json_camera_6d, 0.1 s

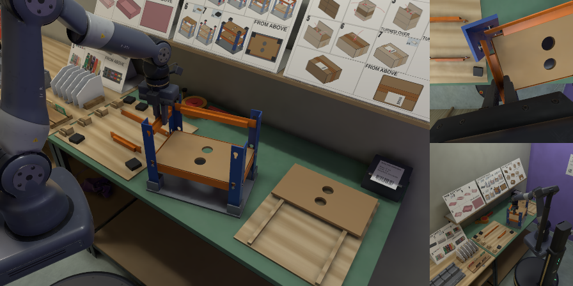R -164 -71 1058, -2 79 61, 94 23 -27, 12. Base. Camera 817, 2 -79 -62
{"arm": {"position": [-0.164, -0.071, 1.058], "rotation": [0.354, -0.571, 0.741, 0.935, 0.229, -0.270], "gripper": 0.012}, "base": [0.000, 0.000, 0.000]}

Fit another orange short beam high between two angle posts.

{"arm": {"position": [-0.164, -0.070, 1.059], "rotation": [0.354, -0.570, 0.741, 0.935, 0.229, -0.270], "gripper": 0.026}, "base": [0.000, 0.000, 0.000]}
